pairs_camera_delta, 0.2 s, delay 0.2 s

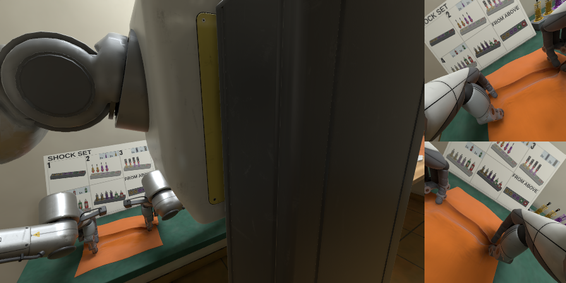R -235 313 709, -1 98 21, -46 -19 87, 0, tips 17 38 132, 18 58 132, 7 47 76, -11 43 69. L -388 339 633, 14 95 29, 46 20 -86, 17, tips 15 -27 135, 16 -73 136, 6 -47 80, -11 -44 72. Base. Camera 482, -6 -97 -25

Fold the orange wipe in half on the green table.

R: position x=-2 y=-12 z=-3 grip=+5 thumb thumb_x=-2 thumb_y=-6 thumb_z=+2 index index_x=-2 index_y=+9 index_z=+3 middle middle_x=+0 middle_y=+0 middle_z=+0 ring ring_x=+0 ring_y=+0 ring_z=-1 | L: position x=-2 y=-9 z=-4 rotation rx=-0.1 ry=+0.0 rz=+0.0 grip=+6 thumb thumb_x=+0 thumb_y=+1 thumb_z=+0 index index_x=-1 index_y=-5 index_z=+0 middle middle_x=+0 middle_y=+0 middle_z=+0 ring ring_x=+0 ring_y=+0 ring_z=+0 | base forward=+0 left=+0 turn_left=+0.0
